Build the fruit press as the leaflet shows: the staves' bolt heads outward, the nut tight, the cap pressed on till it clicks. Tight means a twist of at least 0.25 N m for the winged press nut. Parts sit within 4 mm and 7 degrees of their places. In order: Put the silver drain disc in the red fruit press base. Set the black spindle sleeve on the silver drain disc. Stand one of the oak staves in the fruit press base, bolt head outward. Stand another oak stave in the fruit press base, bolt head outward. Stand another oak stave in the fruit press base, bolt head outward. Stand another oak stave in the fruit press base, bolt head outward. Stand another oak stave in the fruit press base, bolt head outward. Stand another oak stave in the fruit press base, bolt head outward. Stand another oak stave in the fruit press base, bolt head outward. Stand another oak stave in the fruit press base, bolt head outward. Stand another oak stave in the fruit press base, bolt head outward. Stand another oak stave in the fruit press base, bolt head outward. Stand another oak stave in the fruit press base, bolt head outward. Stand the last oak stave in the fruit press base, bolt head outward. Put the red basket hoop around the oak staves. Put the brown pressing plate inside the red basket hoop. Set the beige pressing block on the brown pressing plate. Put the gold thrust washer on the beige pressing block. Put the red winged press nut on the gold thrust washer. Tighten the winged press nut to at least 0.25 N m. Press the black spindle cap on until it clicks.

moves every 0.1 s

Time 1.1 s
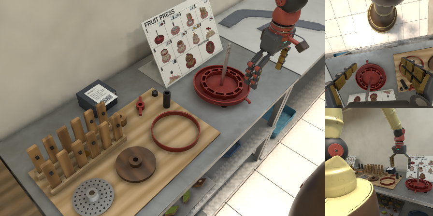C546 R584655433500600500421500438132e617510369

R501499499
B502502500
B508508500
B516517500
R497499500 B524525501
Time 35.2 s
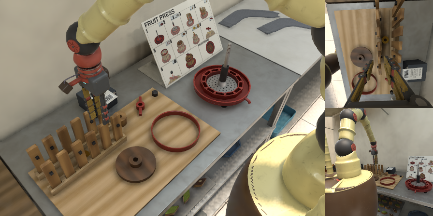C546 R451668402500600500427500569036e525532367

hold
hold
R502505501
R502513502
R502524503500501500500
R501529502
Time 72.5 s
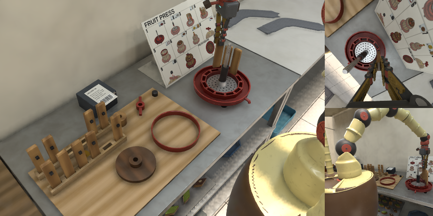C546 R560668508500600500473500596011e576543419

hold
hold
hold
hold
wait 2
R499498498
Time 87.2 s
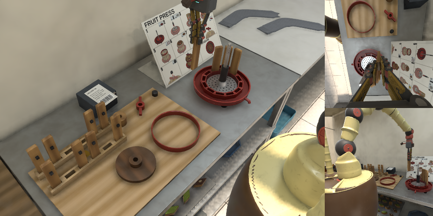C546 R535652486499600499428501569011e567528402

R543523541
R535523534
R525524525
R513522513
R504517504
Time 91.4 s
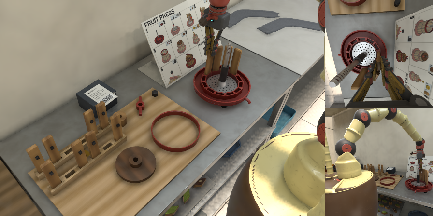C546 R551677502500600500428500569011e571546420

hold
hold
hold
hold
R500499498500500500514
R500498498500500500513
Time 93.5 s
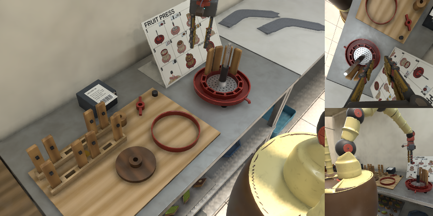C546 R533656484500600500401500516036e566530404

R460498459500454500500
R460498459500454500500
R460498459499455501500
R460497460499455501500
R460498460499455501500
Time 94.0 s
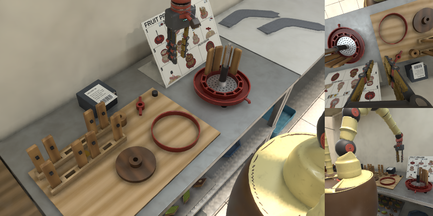C546 R512656463500600501422501437036e557525392

R460498460499455500500
R460498460499455500500
R460498460499455501500
R461500460499455501500
R462500460499454501500
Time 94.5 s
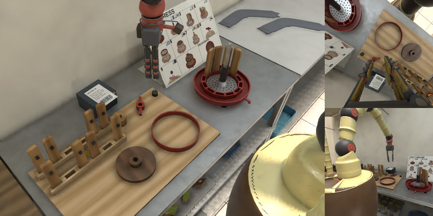C546 R490656442501600500494500400036e548523382

R462500461499454501500
R461501461499455501500
R460504459499457501500
R458507457499460501500
R460512459500470501500
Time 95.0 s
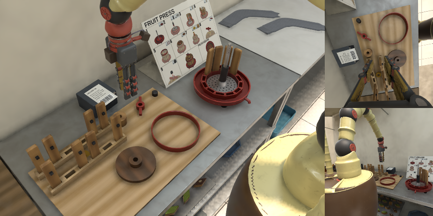C546 R468659420501600500566500425036e537525374

R465516465500484501500
R478518476499494501500
R490517488
R498511497
hold
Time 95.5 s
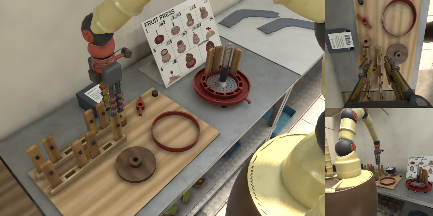C546 R459667412500600500573499431036e529531371

hold
hold
hold
R501499500
hold
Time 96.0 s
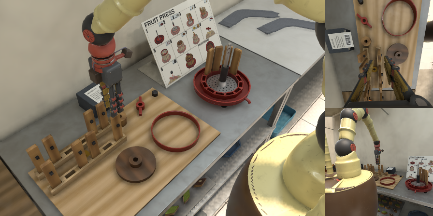C546 R459667412500600500572500431036e529531371

hold
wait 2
R502498500
R503498501
hold
hold
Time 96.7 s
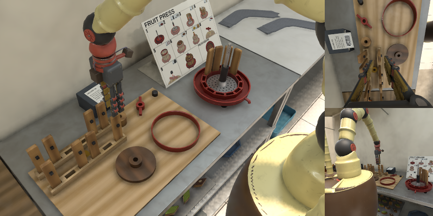C546 R459667412500600500572500431036e529531371

hold
R503505499
R504513500
R505524500500499500500
R503529500
R503526499
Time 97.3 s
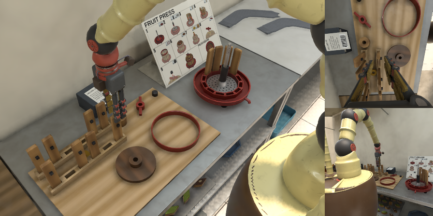C546 R460677412500600499573499432036e526536374

R502516499501500500472
R502505500
R502500499
hold
hold
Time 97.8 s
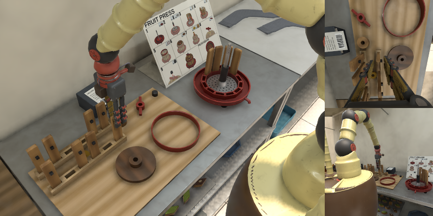C546 R460681412500600500573500432033e524538374

hold
hold
hold
hold
hold
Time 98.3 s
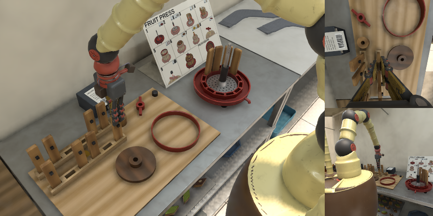C546 R460681412500600500573500432011e524538374

R502497500500500501496
R502491500
R502482500
R502467501500502500500
R506457505500504499500
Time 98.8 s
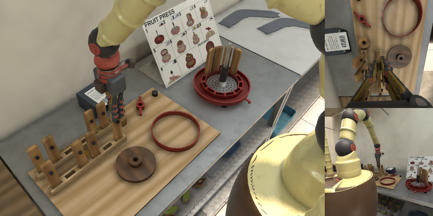C546 R461675412500600500572501431011e527534373

R516457515500513500500
R529465525499523500500
R540477536499534500500
R545486543500542499500
R548493544500547499500
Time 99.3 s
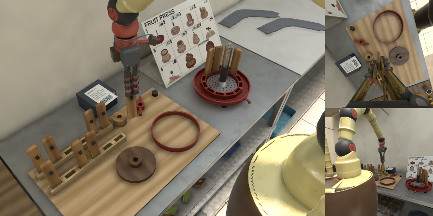C546 R473660424499600500540500408011e540525376

R548494544500548499500
R549495543501548499500
R549495544501547499500
R549495544501547499500
R549495545500548499500
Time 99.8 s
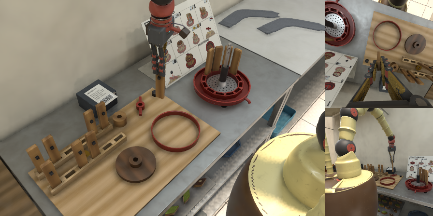C546 R501658450499600499449499414011e552524385

R549496545501548499500
R549497545501547499500
R549499544500547499500
R549500544500547499500
R550502545501544499500
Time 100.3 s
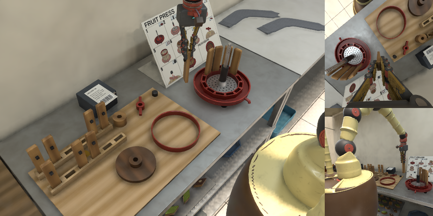C546 R526657474499600499401499484011e562527398

R549506545501539499500
R544512539501526499500
R535518531501513499500
R521520518
R508518506
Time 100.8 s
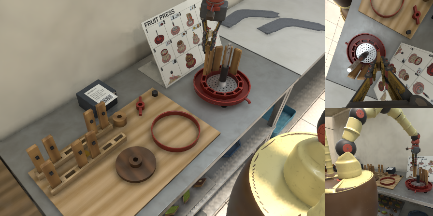C546 R546665493499600499403500525011e570535410

R500510500
R499502498
hold
hold
hold
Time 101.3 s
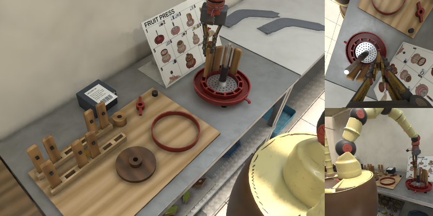C546 R546668493500600500403500524011e570537411

hold
hold
hold
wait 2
R499498498
R498498497
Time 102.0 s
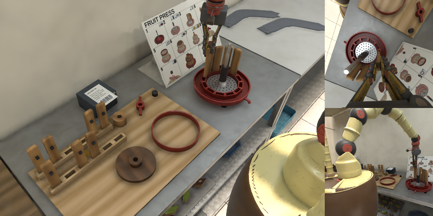C546 R546668493500600500403500524011e570537411

hold
hold
hold
R500499499
R500501498
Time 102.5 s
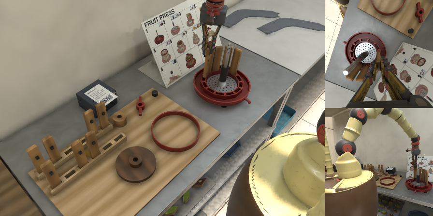C546 R546668493500600500403500524011e569537411

R499503498
R499504498
R499504498
R500504497
R500504497
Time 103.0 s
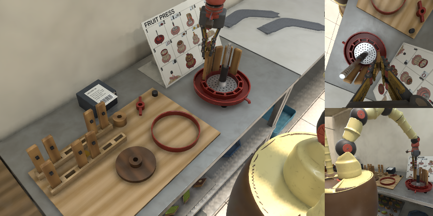C546 R545671492500600500403500524011e569538412

R500504498
R500503499
R500504499
R500504498
R500504498
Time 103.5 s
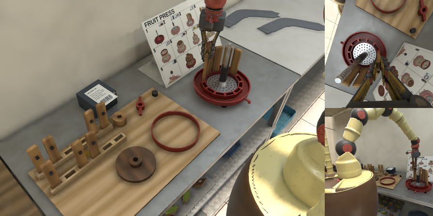C546 R545674492500600500403500524011e569540413

R500503498
R500504498
R500504498
R500504498
R500502498
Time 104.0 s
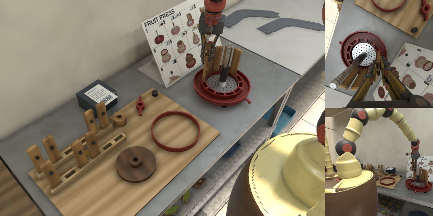C546 R545677492500600500403500524011e568541414

R500500498
hold
hold
R500500498500500500514
R500500499500500500513
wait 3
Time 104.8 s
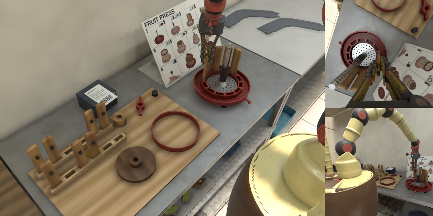C546 R545678492500600500403500524016e568542415

hold
R500497498
hold
R500495498
R500490499
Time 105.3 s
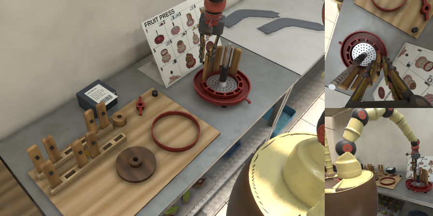C546 R545678492500600500403500524024e568542414

R500481499500500500512
R499467498
R496455496500496500500
R490449492500488500500
R480452486500479500500
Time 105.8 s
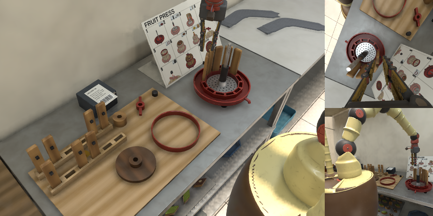C546 R544663492500600500402500520026e569532407

R468464479500471500500
R458479472499465500500
R451492467499460499500
R448499464500457500500
R447502463500456500500
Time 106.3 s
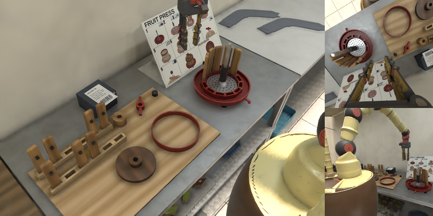C546 R522651477500600500411501454036e561526397

R447501463499456501500
R447501463499456501500
R447501464499456501500
R447502464500456501500
R447502465500456501500
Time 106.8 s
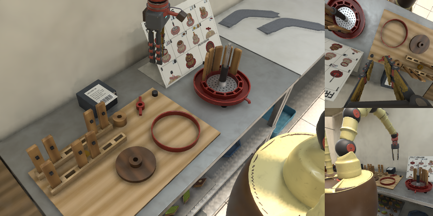C546 R493652458501600500473501404036e548526388

R448503464499457501500
R448504465499457501500
R448505465499456501500
R449507465499458501500
R449510465500463501500
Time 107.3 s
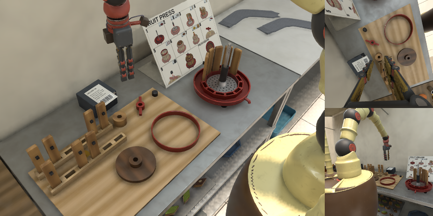C546 R465655439501600500549499413036e534531382

R452514467500471501500
R459518471499482501500
R470520479499492502500
R485518489
R496513496
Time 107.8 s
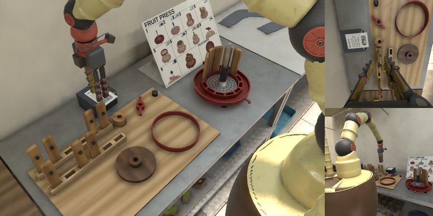C546 R445665426501600500573499432036e521540379

R502505500
hold
hold
hold
R501499500
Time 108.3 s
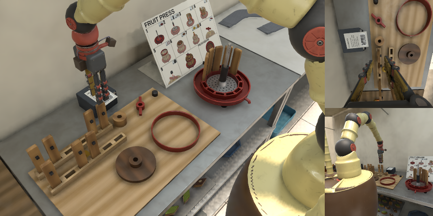C546 R445667425500600500573500432036e521541379

hold
hold
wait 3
R502498501
R503498501
hold
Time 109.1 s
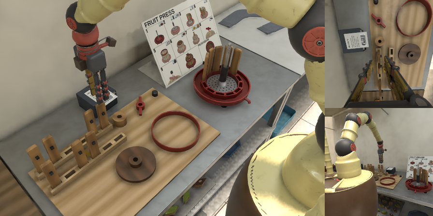C546 R446667426500600500573500431036e521541379

hold
R502499500
R502505499
R502513499
R501523499
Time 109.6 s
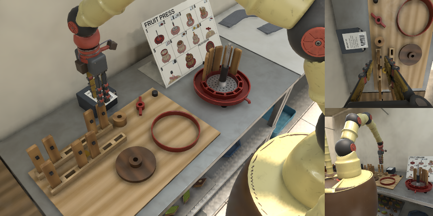C546 R446671426500600500573500431036e520542380

R501529500
R502526500
R503516499501500500472
R502505499
hold
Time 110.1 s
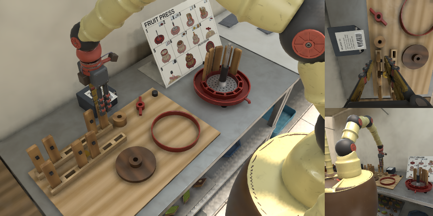C546 R446681426500600500573500432034e517548381

hold
hold
hold
hold
hold
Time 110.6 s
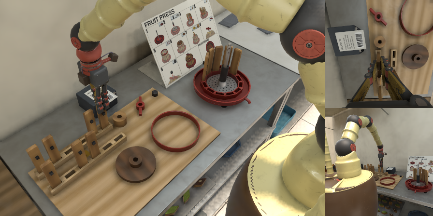C546 R446681426500600500573500432011e517548381

hold
R502498500500500500496
R502497500
R502492500
R501484500
R502470500
R505460502500502500500
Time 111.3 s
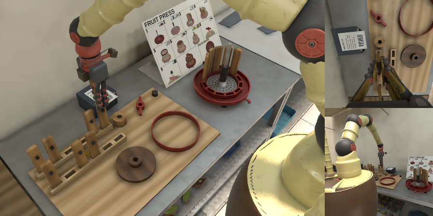C546 R446677426500600500573500431011e518544380

R516458508500508500500
R528464515499515500500
R543475523499525500500
R553484529500534500500
R559491532500539499500
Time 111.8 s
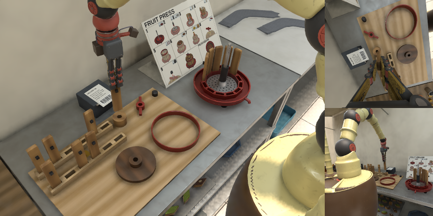C546 R462660435499600500545500410011e532532381

R559493532500540499500
R559494532500540499500
R559495532500540499500
R560495532500540499500
R560495533501540499500
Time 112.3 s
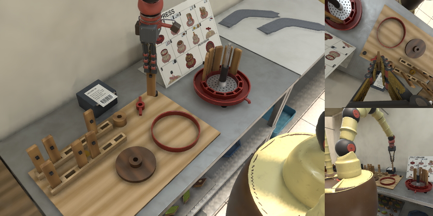C546 R490658451499600499480499402011e548527388

R560496533501540499500
R559496533500540499500
R560499533500540499500
R559500533500539499500
R559504532500535499500
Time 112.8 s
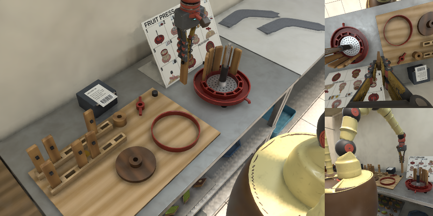C546 R524657470499600499416499446011e562526395

R557507531501529499500
R548513526501518499500
R536517519501508499500
R520519510
R507517503
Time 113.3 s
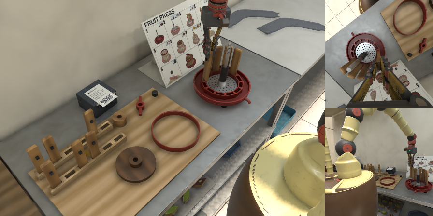C546 R546665482499600499404499474011e570531404

R500509499
R499502498
hold
hold
hold
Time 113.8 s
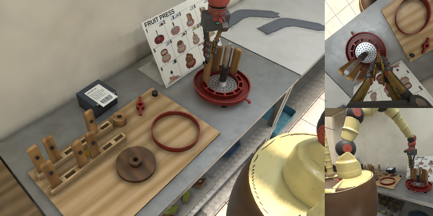C546 R546668483500600500404500473011e570532405

hold
hold
hold
R499498498
R498498497
hold
